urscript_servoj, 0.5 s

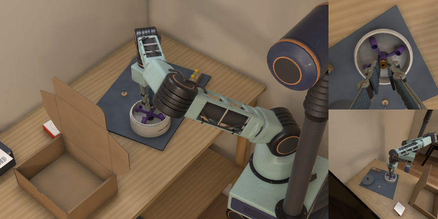R joints -48 56 -81 104 58 75 142, 506 -41 107, 0 -1 -100, 18 98 -1, 17. Torso joints 292. Base. Camera -252 1063 1418, 38 -60 -71, -85 -53 -1
servoj([-0.8307, 0.9859, -1.4088, 1.8086, 1.0123, 1.3022, 2.4723])
rq_move(224)
set_torso([0.292])
set_base([0.000, 0.000, 0.0000])

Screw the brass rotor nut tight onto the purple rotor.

servoj([-0.8291, 0.9805, -1.4074, 1.8044, 1.0062, 1.3027, 2.4592])
rq_move(196)
set_base([0.000, 0.000, 0.0001])
